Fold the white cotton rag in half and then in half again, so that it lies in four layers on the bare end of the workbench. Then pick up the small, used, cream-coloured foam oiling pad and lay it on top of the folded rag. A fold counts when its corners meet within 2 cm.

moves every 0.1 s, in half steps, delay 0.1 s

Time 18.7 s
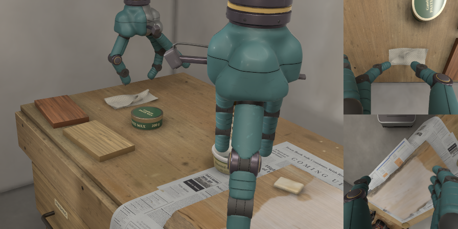C523 R534584407500600500514500599202t500381732i537616735m500616735r463616735e438447374 L475622623503600501418503443068t500549732i537336707m500453734r463336707e416464554

L503522503504500496500
L501516504504502496500
L501510501503502494500
L500506500
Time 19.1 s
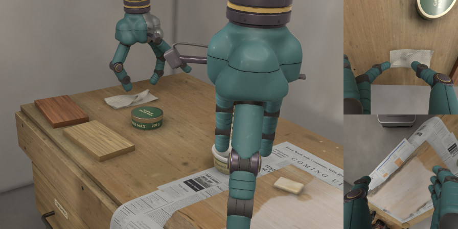C523 R534584407500600500514500599202t500381732i537616735m500616735r463616735e438447374 L477628624505600504417507444070t500551732i537336707m500452734r463336707e416467556

L499502499503500497500
hold
hold
hold
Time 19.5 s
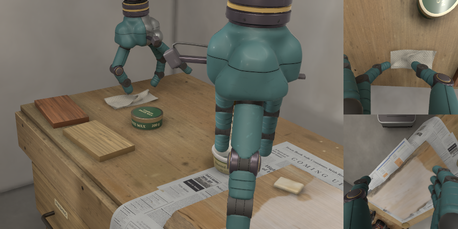C523 R534584407500600500514500599202t500381732i537616735m500616735r463616735e438447374 L477629625507600505417509444070t500551732i537336707m500452734r463336707e416467556

L501508499
L507520499
L511522497
L513512499
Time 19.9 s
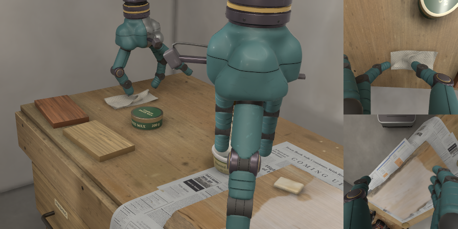C523 R534584407500600500514500599202t500381732i537616735m500616735r463616735e438447374 L478632624507600505417508444070t500551732i537336707m500452734r463336707e418470557

L513502499
L513496499
L517492500e507520507
L518492502e507520507
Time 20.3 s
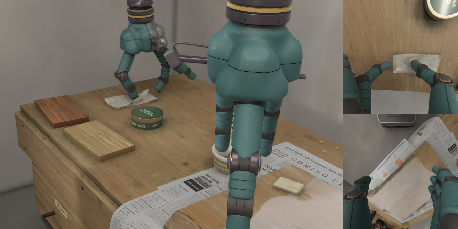C523 R534584407500600500514500599202t500381732i537616735m500616735r463616735e438447374 L482634625507600505417508444070t500551732i537336707m500452734r463336707e419472557

L518492502e511518503
L521490502e517518500
L523490500
L521492502
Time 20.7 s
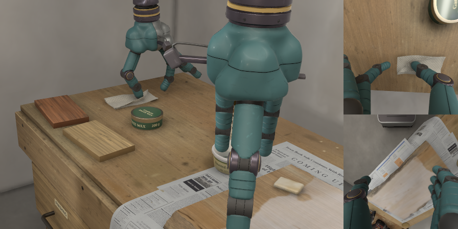C523 R534584407500600500514500599202t500381732i537616735m500616735r463616735e438447374 L486633625507600505417508444070t500551732i537336707m500452734r463336707e421474557

L513494502
hold
hold
hold
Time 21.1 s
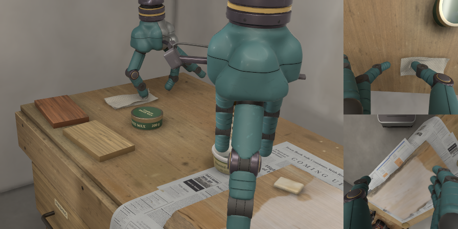C523 R534584407500600500514500599202t500381732i537616735m500616735r463616735e438447374 L489632626507600505417508444070t500551732i537336707m500452734r463336707e423476557

hold
hold
L497494500
hold
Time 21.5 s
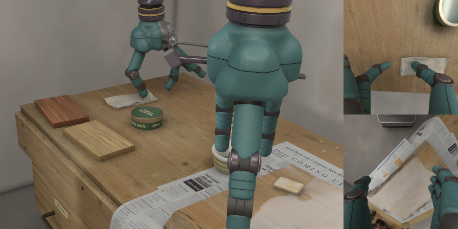C523 R534584407500600500514500599202t500381732i537616735m500616735r463616735e438447374 L489632626507600505417509444070t500551732i537336707m500452734r463336707e422475557

hold
hold
L494494500497500503500t500494500m500505500
L490492504496500504500t500489500m500511500
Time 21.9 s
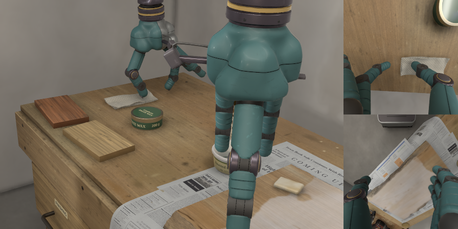C523 R534584407500600500514500599202t500381732i537616735m500616735r463616735e438447374 L489632626506600505417508444068t500550732i537336707m500453734r463336707e422476557

L484492507496498504500t500488500m500512500
L479492507497498506500t500488500m500512500
L477492508496500507500t500497499m500503499
L477492508496500507500t500492498i500503503m500511497r500503503
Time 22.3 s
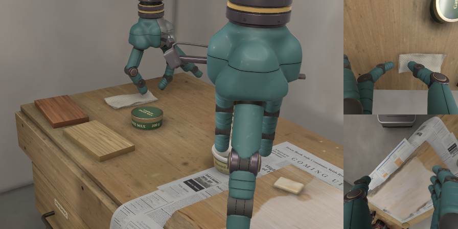C523 R534584407500600500514500599202t500381732i537616735m500616735r463616735e438447374 L485631628502600501417502444042t500537732i537336707m500467734r463336707e422478558

L480502508t500496500i500500499m500504500r500500499
L486510506497500503500t500495499i500501501m500506499r500501501
L490512501t500501501i500498498m500497502r500498498
L496510499t500498500i500499500m500503500r500499500
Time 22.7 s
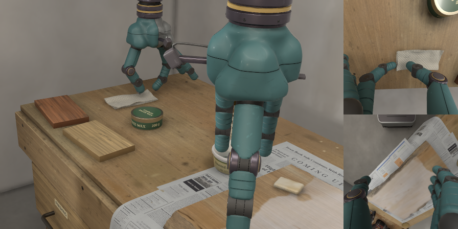C523 R534584407500600500514500599202t500381732i537616735m500616735r463616735e438447374 L482633629499600499417499444032t500533731i537336707m500472733r463336707e423482560

L499508499t500492498i500505504m500512497r500505504
L499504499t500499500i500499499m500502500r500499499
Lt500502501i500497497m500495502r500497497
hold
